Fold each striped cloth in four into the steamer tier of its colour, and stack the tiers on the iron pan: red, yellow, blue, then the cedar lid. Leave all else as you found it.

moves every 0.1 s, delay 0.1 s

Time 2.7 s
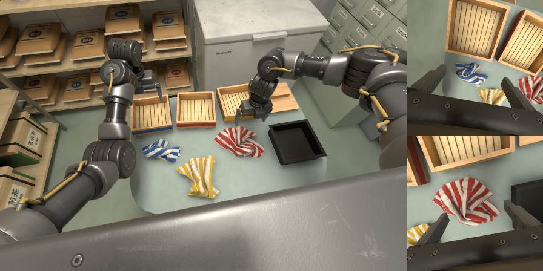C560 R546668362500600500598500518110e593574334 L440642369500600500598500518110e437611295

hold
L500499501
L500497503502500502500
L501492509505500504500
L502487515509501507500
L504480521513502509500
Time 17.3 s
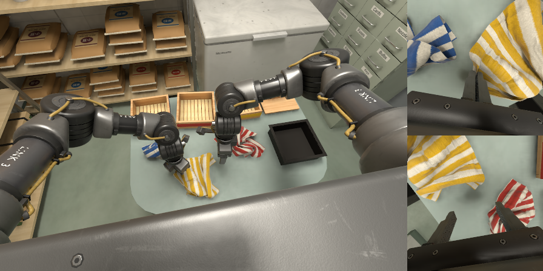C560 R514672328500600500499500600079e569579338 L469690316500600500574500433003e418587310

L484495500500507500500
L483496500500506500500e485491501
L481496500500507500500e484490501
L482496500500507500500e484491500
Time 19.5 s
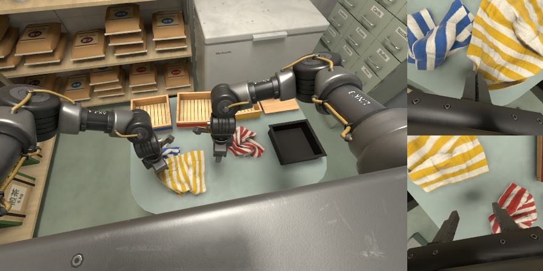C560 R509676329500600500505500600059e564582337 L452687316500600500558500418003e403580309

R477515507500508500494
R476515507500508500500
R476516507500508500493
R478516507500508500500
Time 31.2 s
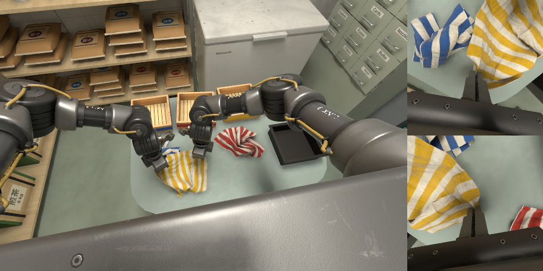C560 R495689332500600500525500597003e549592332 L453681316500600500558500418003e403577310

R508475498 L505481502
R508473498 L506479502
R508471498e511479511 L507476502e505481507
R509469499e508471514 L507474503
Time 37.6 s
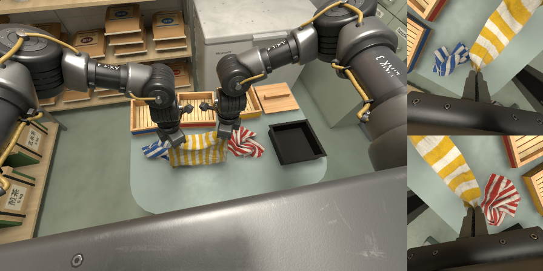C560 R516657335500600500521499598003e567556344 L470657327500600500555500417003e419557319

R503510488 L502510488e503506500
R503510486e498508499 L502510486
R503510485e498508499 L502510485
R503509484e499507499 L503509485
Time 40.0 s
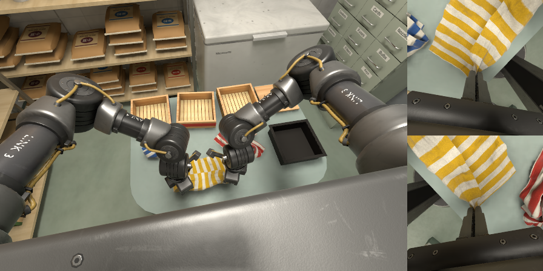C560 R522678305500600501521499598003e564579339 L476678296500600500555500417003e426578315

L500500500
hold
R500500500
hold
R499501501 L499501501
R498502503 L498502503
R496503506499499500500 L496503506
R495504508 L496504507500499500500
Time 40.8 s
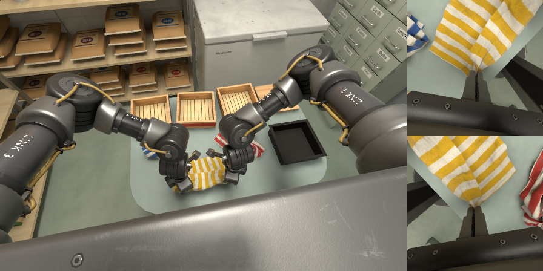C560 R521679306500600500521499598003e564579339 L476679297500600500555500417003e425579315

R495505509 L495505509
R494505509500499500500 L495505510501499500500
R494505509500498501500 L494505510
R494506510 L494506510e495499500
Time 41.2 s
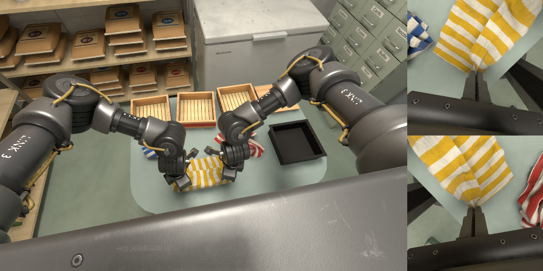C560 R520680309500600500520500598003e563579338 L474680300500600500556500417003e424579314

R495507511 L494507510500499500500e495499500
R495507512500499500500 L495507512
R494507512500498500500 L495508512
R494508513 L495508512500499500500
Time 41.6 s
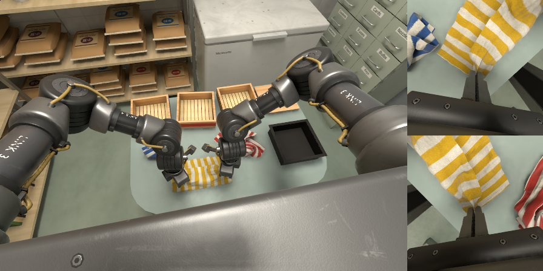C560 R517683313500600499518501598003e563580338 L472683305500600500557500418003e422579314

R494509513 L495509513
R495510513500499500500 L495509513
R495510512500498500500 L496510512
R496510510 L496510511
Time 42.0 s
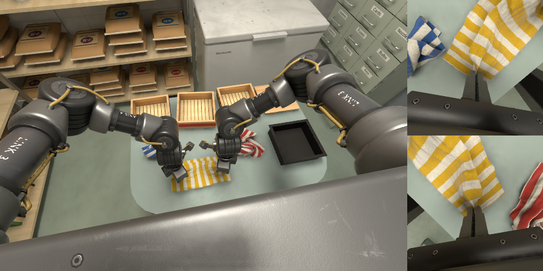C560 R515687318500600499516501599003e562581338 L470687310500600500558500418003e421581313

R497509509501499500500 L497510509
R498509507501499500500 L497509508
R498510506e495502499 L498509506
R498511506500499500500 L498510507
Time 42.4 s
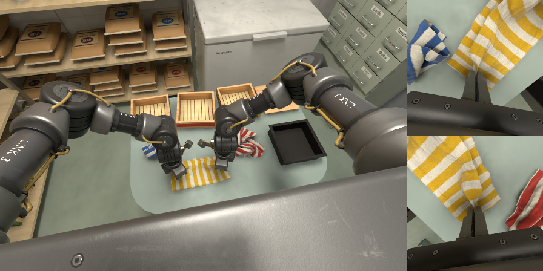C560 R514690321500600500514500599003e560583337 L469690313500600500558500418003e421583312

R498511506 L499511506
R499510506 L499511506
R499510504 L499510505
R499509503500499500500 L499509504
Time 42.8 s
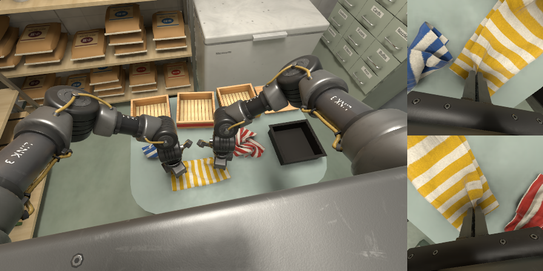C560 R513695324500600500514500599003e559585336 L468695315500600500558500418003e422585311

R499508503 L500507503
R499506503 L500506503e497509495
R499504502 L500504502
L499503501
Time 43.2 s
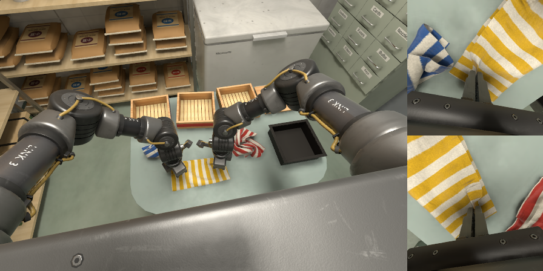C560 R513698325500600500513500599003e558586335 L468697317500600500558500418003e421588310

hold
hold
hold
R500501502500500500510 L499500501500499500510
R501501504500500500516 L498500503500499499516
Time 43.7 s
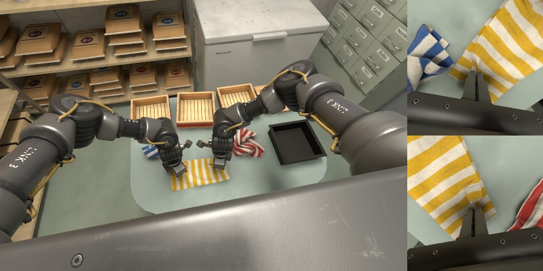C560 R513698325500600500513500599003e557587335 L468698317500600500558500418003e421588310

R501501505 L497500504
R501500505500500500521 L497500504500500500510
R500500505 L497500504
R500500505500500500507 L497500504500500500508
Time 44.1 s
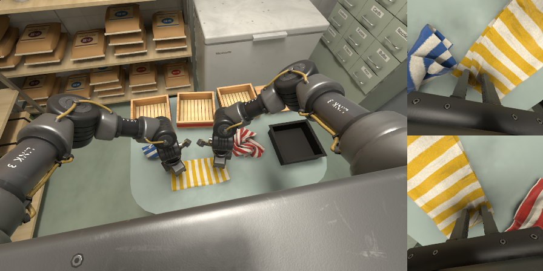C560 R513698327500600500513500599026e558586335 L467698318500600500559500419026e421588310

R501500505 L497500504
R500500504 L497500504
R500500503
R500499501 L499499501
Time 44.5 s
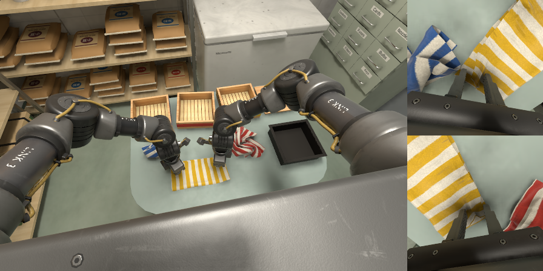C560 R513698329500600500513500599033e558586335 L466698320500600500559500419034e420588310

R500495500 L500495500
R500491500500501500500 L500491500
R500486500 L500487500
R501484500500502500503 L500485499
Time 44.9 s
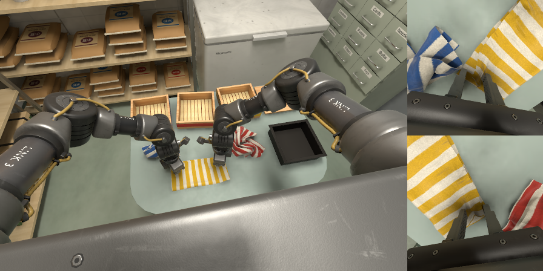C560 R513696329500600500514500599033e559584336 L465696320501600500559500419034e419586311

R500483500 L500483499
R500483500500503500505 L500482500500500500505
R499483499500505500500e502488505 L498482500
R498483498500508500503e502488505 L495481499500500500507
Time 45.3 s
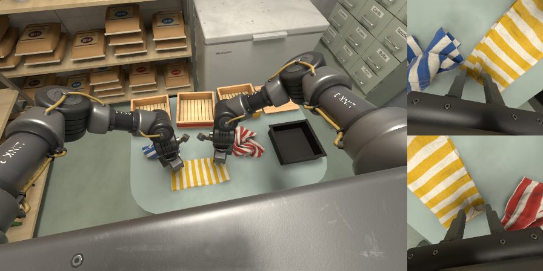C560 R513690329500600500517500599038e560580338 L466690320501600500559500419034e416582312

R497482496500511500500 L490480499
R495481495500515500503 L486479498500500500503
R494481493500518500500 L483478498e482482502
R493482493500519500503 L482479497499500500503e482480502
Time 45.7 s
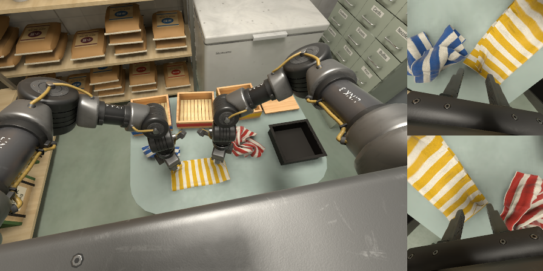C560 R512683327500600500532500595044e561577339 L462682319501600501559500419044e410576313

R494484494500519500500 L481480498
R495486494500518500500 L482482498500500500503
R495488495499515500500 L485485499
R496490496500512500500 L489488499500500500500
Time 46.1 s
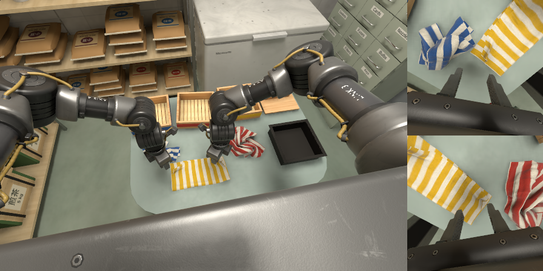C560 R510677325500600500554500584047e560576340 L455674319501600500559500419050e403570313

R497494497 L494493499
R499498498500503500503
hold
R501500500
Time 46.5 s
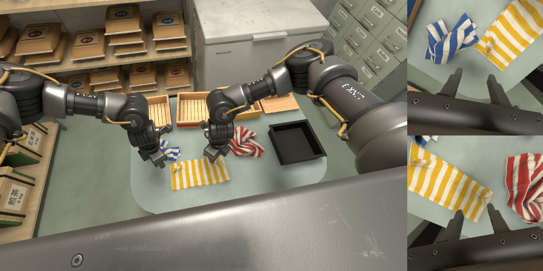C560 R509675324500600500561500579050e560576340 L453672318501600500559500419050e402569313

hold
hold
hold
L504504498500500500493
L508507497500500500486
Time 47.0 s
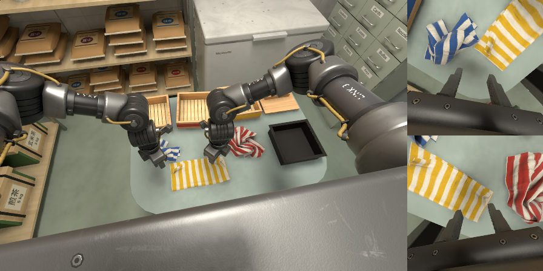C560 R509675324500600500561500579050e560575340 L453672318501600500559500419050e402569313

R500500500 L512511496
L514512495500500500479
L516514494
L516515494500500501493
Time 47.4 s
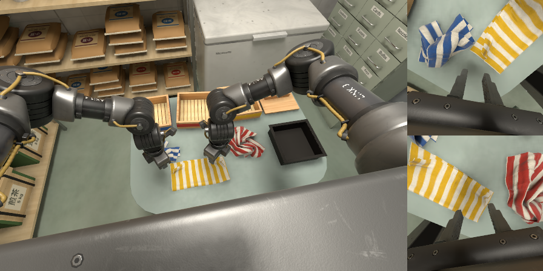C560 R509675324500600500561500579050e560575340 L457676317501600500558500419029e407573313

L517516494
L517516494500500500493
L516517494
L513516495500500500494
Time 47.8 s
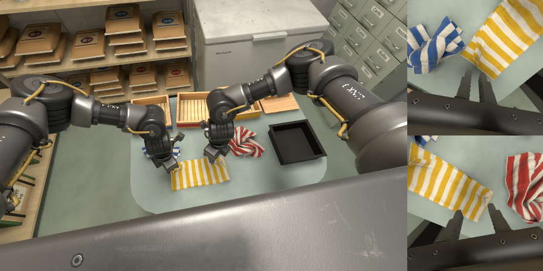C560 R509675324500600500561500579050e560575340 L463682315500600500559500419015e413579313

L511516495
L507514497
L505514498e508508498
L503514499
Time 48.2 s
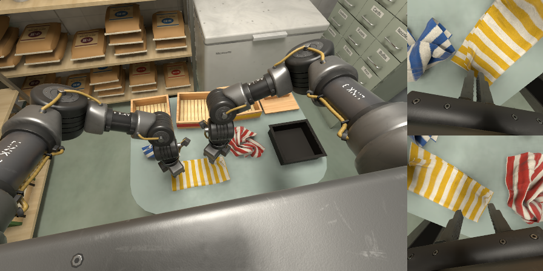C560 R509675324500600500561500579050e560575340 L467688313500600500559500419007e417584312

L502514499
L501514499500500500503
L501513500500500500503
L502512499500500500503
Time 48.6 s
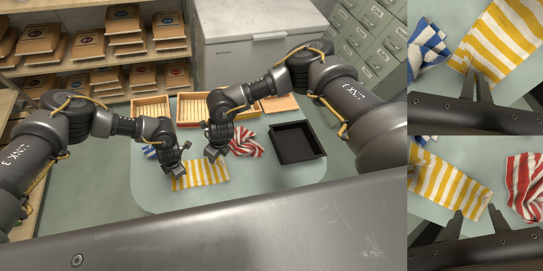C560 R509675324500600500561500579050e560575340 L468694313500600500558500419009e419587310

L501510500500500500496
L501508500
hold
hold
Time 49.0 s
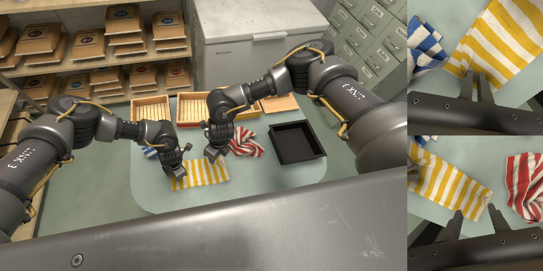C560 R509675324500600500561500579050e560575340 L468697313500600500558500419003e421589309

hold
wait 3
L500501500
hold
hold
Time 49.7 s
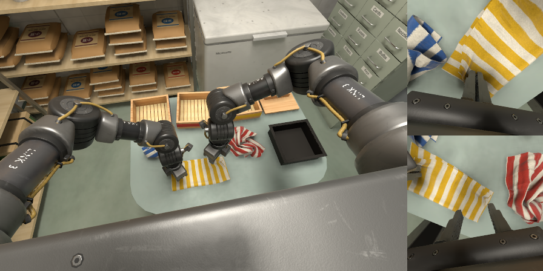C560 R509675324500600500561500579050e560575340 L468698313500600500558500419003e421590309

L500501500
hold
L499502500500500500507
L499501502
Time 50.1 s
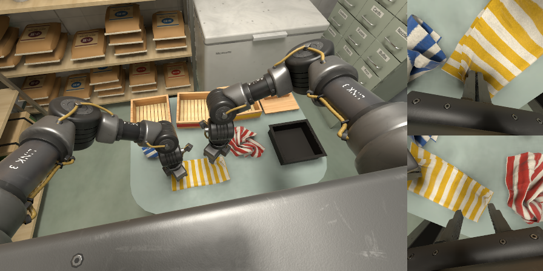C560 R509675324500600500561500579050e560575340 L468698313500600500558500419003e421590309

L497501503500500500515
L497501504
L497501504500500500507
L498501503
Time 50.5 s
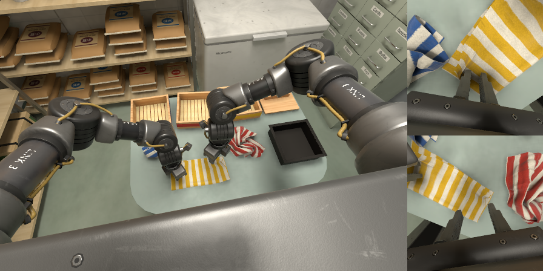C560 R509675324500600500561500579050e560575340 L467699314500600500558500419025e420590309

L497501503500500500507
L497501504
L497501504500500500507
L497501504
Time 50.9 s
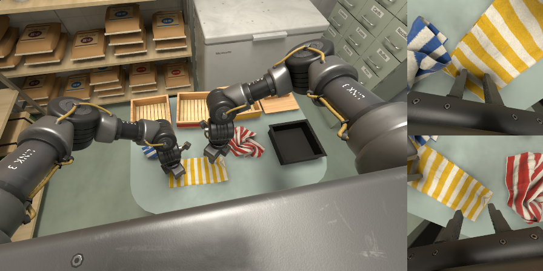C560 R509675324500600500561500579050e560575340 L466699316500600500558500419039e420590309

L497501504500500500507
L497501504
L498501503
hold
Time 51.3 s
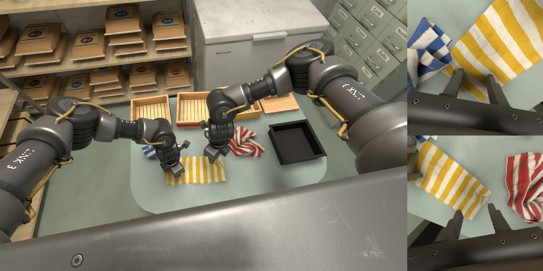C560 R509675324500600500561500579050e560575340 L465699317500600500558500419045e419590309

hold
hold
L500496500
L500491500
L500485500
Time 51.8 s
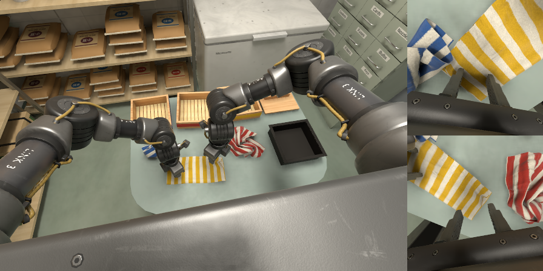C560 R509675324500600500561500579050e560575340 L465698317500600500558500419046e419589309

L500482499501501500500
L500480500
L499480500500500500504
L497480501
